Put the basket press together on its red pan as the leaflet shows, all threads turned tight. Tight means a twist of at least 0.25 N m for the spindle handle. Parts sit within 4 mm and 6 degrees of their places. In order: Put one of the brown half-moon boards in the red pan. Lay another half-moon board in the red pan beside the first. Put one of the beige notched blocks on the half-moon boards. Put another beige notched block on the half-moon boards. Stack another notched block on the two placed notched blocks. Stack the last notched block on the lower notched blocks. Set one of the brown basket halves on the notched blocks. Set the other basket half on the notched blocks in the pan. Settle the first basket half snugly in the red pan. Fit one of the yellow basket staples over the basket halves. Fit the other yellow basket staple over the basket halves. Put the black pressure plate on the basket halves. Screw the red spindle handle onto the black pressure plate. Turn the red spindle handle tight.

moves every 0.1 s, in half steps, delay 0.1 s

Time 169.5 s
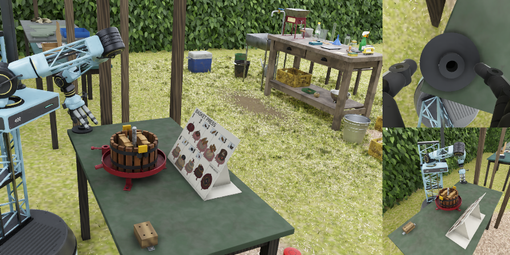C523 R348723759523597508572488432096t500439675i530624657m500558678r470622659e407591693

R498500507477502508500
R498500507479504507500
R499500504485504506500
R499500504489502505500
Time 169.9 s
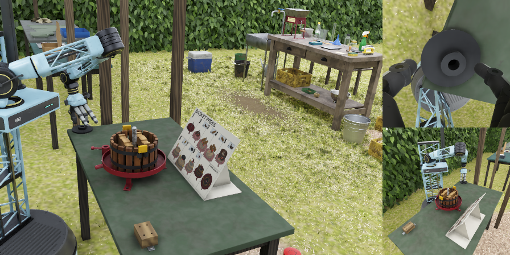C523 R347724760518598492572481433096t500439675i530624657m500558678r470622659e405592698

hold
R500500500496500501500
hold
hold
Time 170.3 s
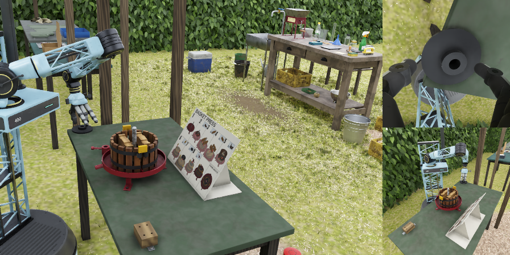C523 R347724760515598486572479434096t500439675i530624657m500558678r470622659e405594699

R500504500
R498520499
R497536497
R498534499
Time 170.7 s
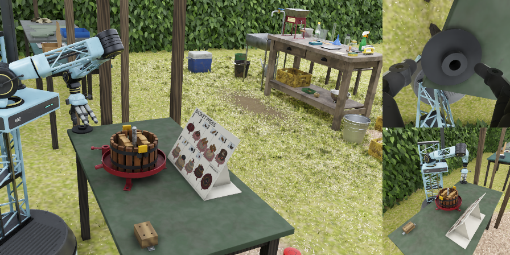C523 R347725760515598485572479434096t500439675i530624657m500558678r470622659e405595700

R500520498
hold
hold
Rt500502500m500496500r500502498
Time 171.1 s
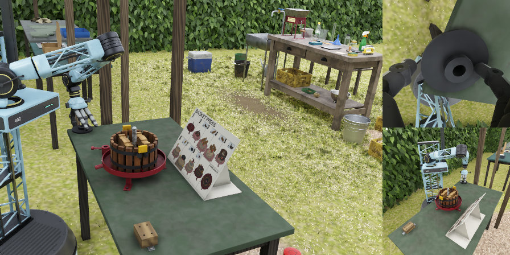C523 R346730760516598485572478434096t500439675i530624657m500559678r470622659e405598702

Rt500504500m500495500
Rm500495500
Rt500504500m500494500
R500504500
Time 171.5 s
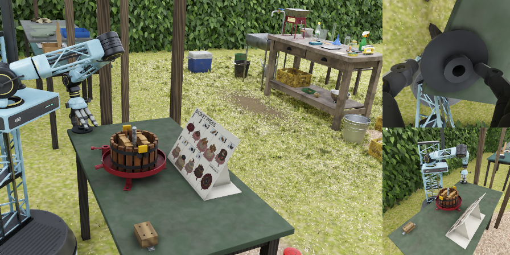C523 R347730760516598485572478434093t500442675i530624657m500558678r470621660e405598702

Re508510492
Rt500502500
Rt500503500
Rt500505501m500494501
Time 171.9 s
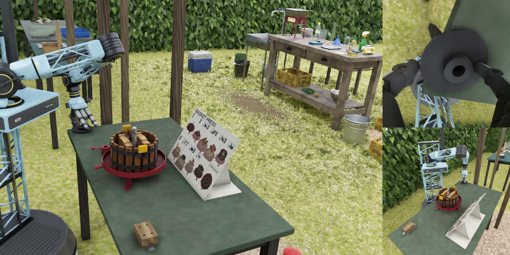C523 R347730760516598485572478434090t500444675i530624657m500558677r470621660e405599702

hold
Rt500505500
Rt500504500
Rt500504500
Rt500499500m500494500
Rt500504499m500492500
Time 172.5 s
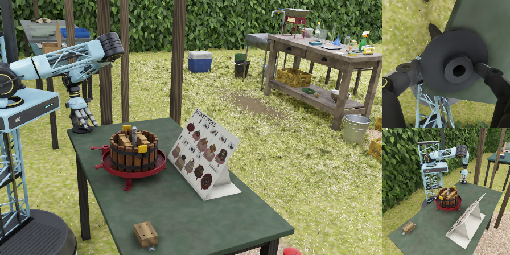C523 R347730760516597485572478434085t500449676i530624657m500558678r470621660e405599702

Rt500514498i500497503m500476498r500500499
Rt500525495i500493506m500460494r500496503
Rt500527494i500492506m500457492r500493505
R501502498t500530493i500492506m500459491r500494505
R501498498t500530493i500492506m500459491r500496503
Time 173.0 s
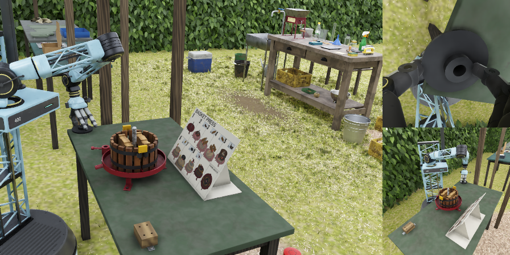C523 R346730760517597484572477434074t500453675i530617663m500550677r470612668e405598703

R501488498i500492505
R503474495i500492505r500498501
R509456487502502501500i500492505m500459491
R520442474i500492505
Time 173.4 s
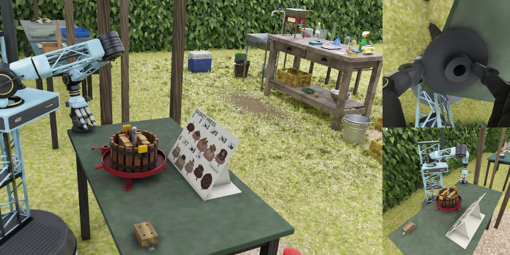C523 R347727759515598485572479434073t500453675i530608669m500550677r470608670e405597701

R536434454500504500500i500492505r500496502
R551436435500506500500i500493503r500495503
R561444422500508498500e518448392
R564448421500508498500i500497501r500495503e512452387
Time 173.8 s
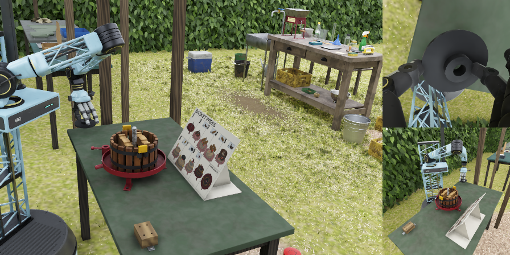C523 R356714749515598486569480431073t500453675i530598675m500550678r470604672e408585686

R564448421498508499500i500497501
R564446421498508500500
R564448420498508499500
R564448420498508499500
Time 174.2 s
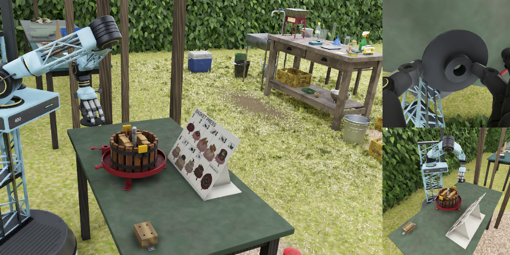C523 R369704732513598485565480427073t500453675i530595676m500550678r470601674e409575660

R563448422498506499500e475456389
R563448422498506499500
R564450421498508499500
R564448421498508499500
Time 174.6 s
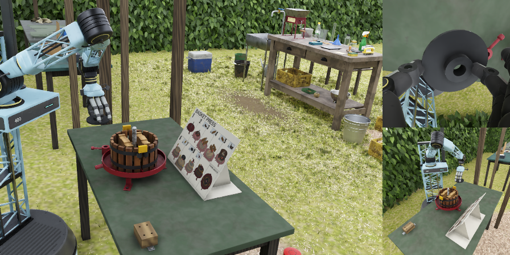C523 R383694715513598484561480424073t500453675i530595676m500550678r470601674e404565635

R564448421498508499500
R564448421498508499500e450472401
R564448421498508499500e449476406
R564448421500508498500e445476413
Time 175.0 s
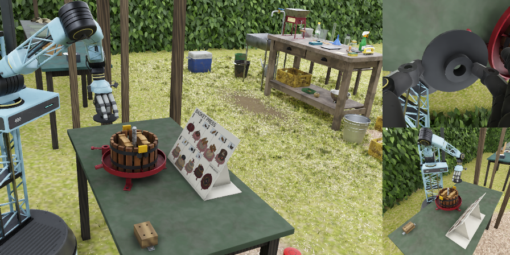C523 R396683698512598483557480420073t500453675i530595676m500550678r470601674e394558612

R563448422500508498500e441476422
R563448422498508499500
R563446422498508499500
R563446422498506499500
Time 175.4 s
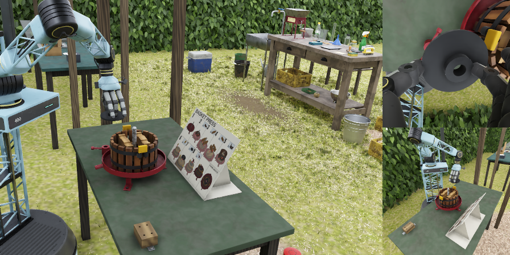C523 R410673681510598483552480417073t500453675i530595676m500550678r470601674e382553593

R563448422498506499500
R565448423498508499500
R564448421498508499500
R564448421498508499500
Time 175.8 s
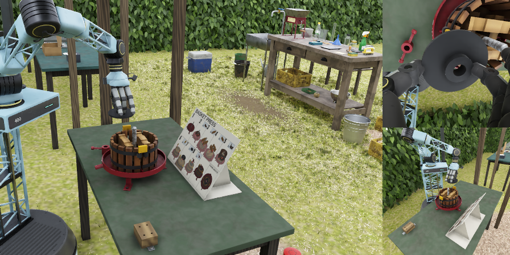C523 R424663665509598482548480414073t500453675i530595676m500550678r470601674e371551581

R564454420498508499500e471504466
R566466421498508499500
R556496430498506499500
R538532453498504499500
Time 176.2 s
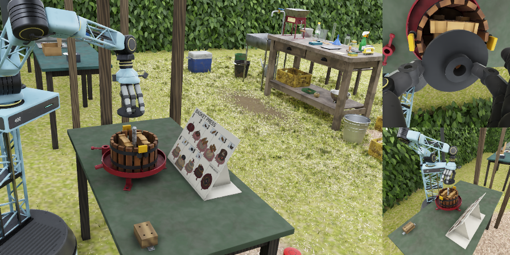C523 R438655647508598482543480412073t500454675i530595676m500550678r470601674e364553573

R519550477
R507546494
R500530500
R499510502500502498500
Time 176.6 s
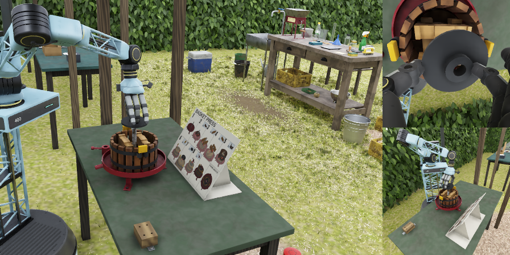C523 R441665642508598481542480412073t500454675i530595676m500550678r470601674e367558570

hold
hold
hold
hold
R498494500498500499500
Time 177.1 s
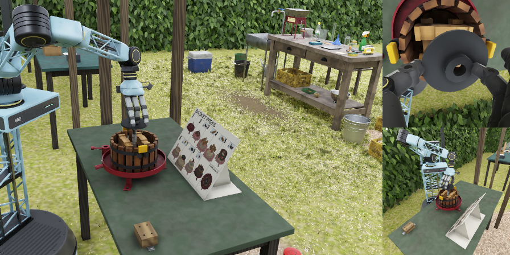C523 R441666643508598481541480411073t500454675i530595676m500550678r470601674e368558570

hold
R499494502
hold
hold
hold
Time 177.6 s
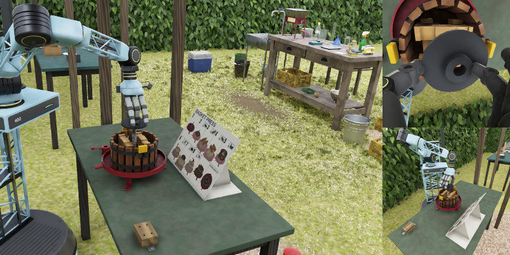C523 R441666643508598481541479411073t500454675i530595676m500550678r470601674e368558570

R498502500
R497508503497500497500
R495512503
R495510503
R496512499500500498500
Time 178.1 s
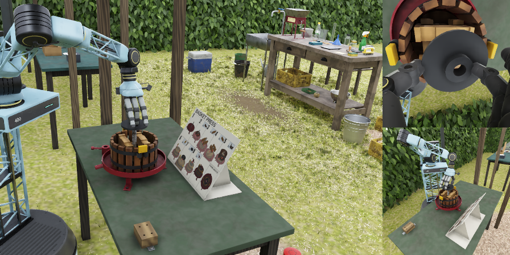C523 R441668643510597480541478412073t500454675i530595676m500550678r470601674e368558571

R498512499
R498508500
R500504502
R500502500
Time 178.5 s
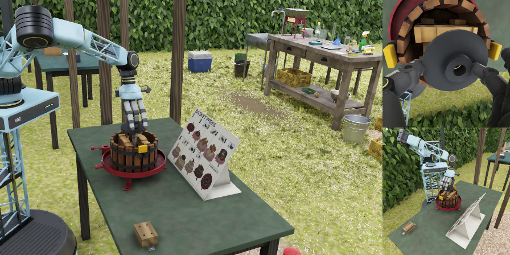C523 R440672643510597480541477412073t500454675i530595676m500550678r470601674e369559571

hold
hold
hold
R498504500
R498514500
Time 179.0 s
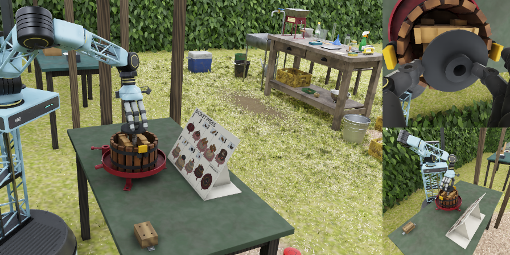C523 R441673643510597480541478412073t500454675i530595676m500550678r470601674e370560571

R498524500
R498528500e516520498
R498528500e516522498
R500526500e512516499
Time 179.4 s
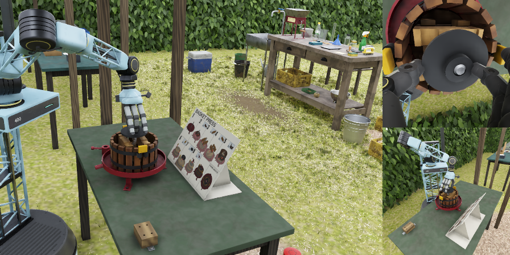C523 R440678643510597480541477412073t500454675i530595676m500550678r470601674e372563570

R498520500e509510502
R498514500e507506502
R500508500e505502503
R500504500
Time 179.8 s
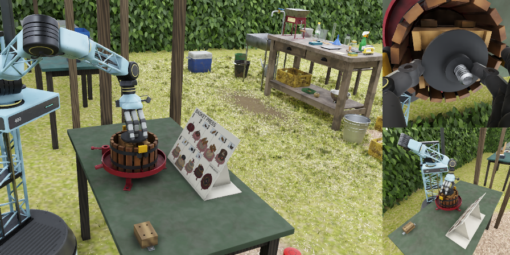C523 R440683643510597480541477412073t500454675i530595676m500550678r470601674e375566570

R498502500
R498500500
hold
hold
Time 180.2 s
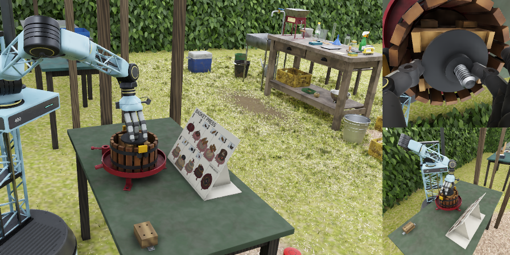C523 R440685643510597480541477412073t500454675i530595676m500550678r470601674e375567570

R500500500t500515498m500478497
Rt500501500m500499500
Rt500499500m500501500
hold
Rt500499500
Rt500499500m500499500
Rt500495500i500502499m500504500r500502499
Rt500488500i500514493m500508500r500512492
Rt500488500i500520489m500508500r500518488
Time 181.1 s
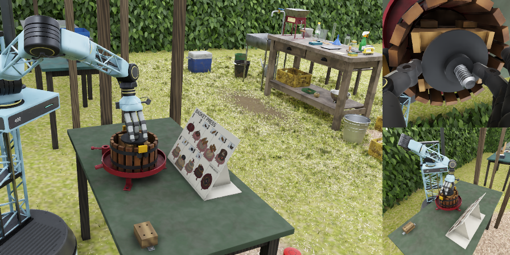C523 R440685643510597480541477412080t500450676i530595676m500553678r470601674e375567570

Rt500493500i500517490m500503500r500517488
Ri500515489m500499500r500513490
Ri500512491m500497500r500507494
Ri500509493r500505496
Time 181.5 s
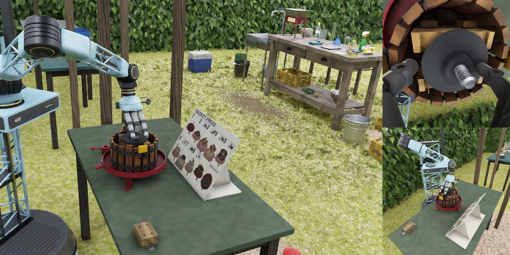C523 R440685643511597480541477412096t500441676i530615664m500560678r470619662e375567570

hold
R500494500i500501499
R500482500i500502498
R498468499r500501499
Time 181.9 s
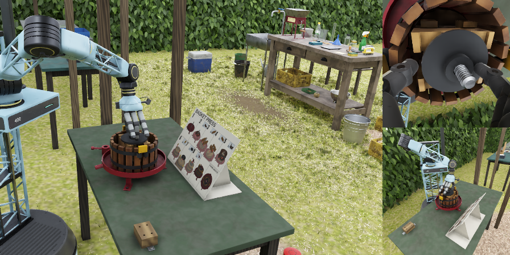C523 R440685643511597480541477412093t500441676i530623659m500557678r470623658e375566570

R498456499r500502498
R500460500
R500480500
hold
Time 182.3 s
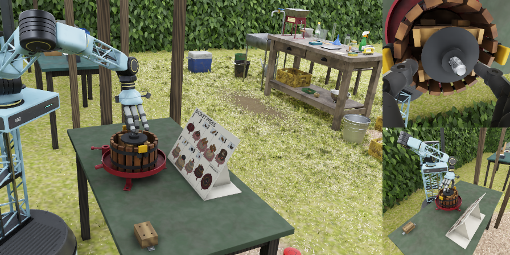C523 R440677643511597480541477412094t500441676i530623659m500557678r470623659e372562571

R500500500
hold
R500486502500502498500t500503500i500502498m500496500r500502498
R500464500499506496500t500506500m500492500
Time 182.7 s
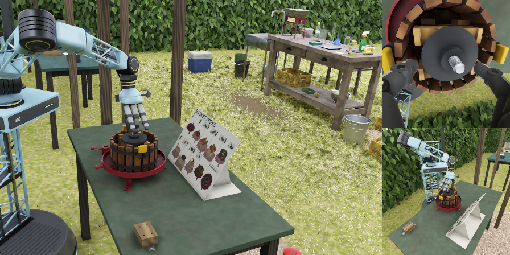C523 R440676643511597480541477412093t500441676i530623659m500557678r470623659e371562571

R493442504497514495500t500510500m500490500
R485428512496522491500t500510500m500489500
R472442528495528487500t500510500m500489500e474444536
R453480541496532483500t500510500m500495500e489452546
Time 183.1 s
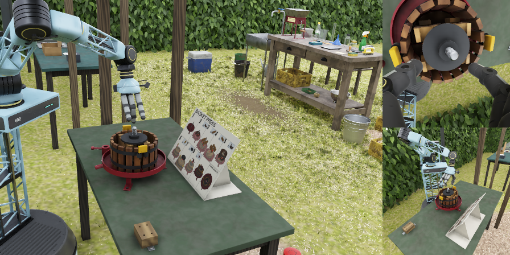C523 R439664645514596476528473408073t500450676i530622660m500546678r470622660e367553574

R442520554496534483500t500505500m500495500e511462559
R433546563496532483500t500505500m500496500e531472571
R430556565496532483500t500502500m500495500e544484575
R429558562497532480500t500510498i500499500m500485497r500499500e550492580
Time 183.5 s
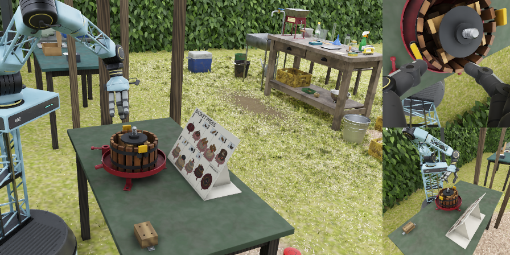C523 R426668656520593468501467406060t500457676i530622660m500540678r470622660e368545586

R432556559499530482500t500502500i500503497m500499500r500503497e554502581
R438552557499528482500i500505496r500505496e569532561
R442548554500526484500i500503497r500505496e578550554
R443548550500526484500i500505496r500504496e573546568
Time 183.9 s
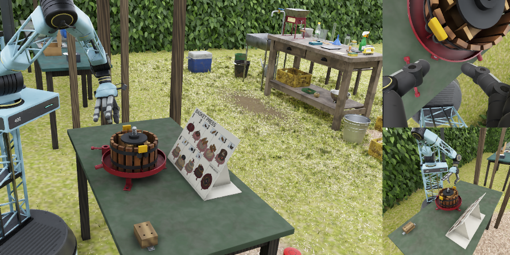C523 R412680669526589461476467409053t500460676i530622659m500536678r470622659e380546603

R445548549500524484500i500502498e564534587
R448554548500524484500r500502498e562538596
R457566540500524484500r500504496e566554597
R465576534501522481500e564564597
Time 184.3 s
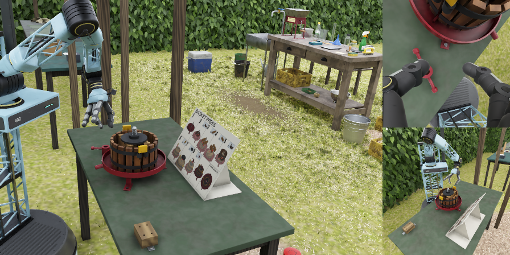C523 R401691679530585456456471415055t500460676i530625657m500538678r470622660e395555620

R475582523502520483500e552558596
R485580512501516487500r500503497
R495566503501512489500
R498548500500508494500r500503497
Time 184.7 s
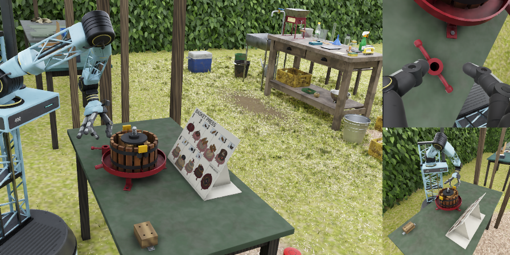C523 R397708683534581452442478422055t500460676i530625657m500538678r470622660e407568640

R498526500501504498500r500503497
hold
hold
R500498500500500500500r500503497
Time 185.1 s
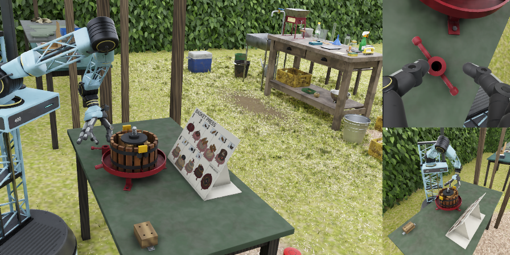C523 R397713683534580451439480423055t500460676i530625657m500538678r470621661e410575644

R502502501
R509518504
R515538509500502500500r500503497
R513548509
